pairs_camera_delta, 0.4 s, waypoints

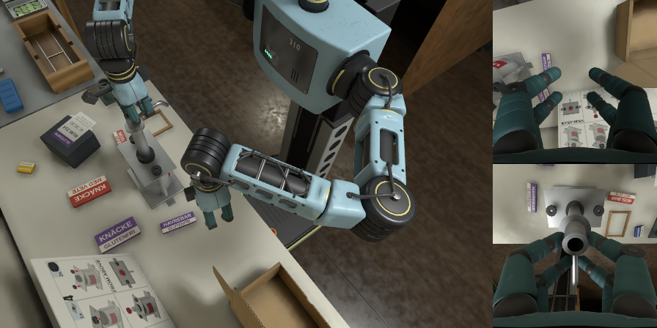R -254 -117 840, -3 49 87, -61 -70 38, 21, tips 18 -18 129, 19 19 130, -19 10 130, -19 -10 131. L -74 97 774, -4 51 86, 42 79 -45, 33, tips 18 24 131, 19 -25 131, -19 -25 131, -19 25 131. Base. Camera 1839, 3 -51 -86

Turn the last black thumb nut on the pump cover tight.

R: position x=-3 y=+35 z=+60 rotation rx=+0.1 ry=-0.2 rz=-0.4 grip=-15 thumb thumb_x=+0 thumb_y=+27 thumb_z=-14 index index_x=+1 index_y=-44 index_z=-33 middle middle_x=+1 middle_y=-40 middle_z=-32 ring ring_x=+1 ring_y=+40 ring_z=-33 | L: position x=+0 y=+0 z=+0 grip=-1 thumb thumb_x=+1 thumb_y=+0 thumb_z=+0 index index_x=+0 index_y=+0 index_z=+0 middle middle_x=+0 middle_y=+0 middle_z=+0 ring ring_x=+0 ring_y=+0 ring_z=+0
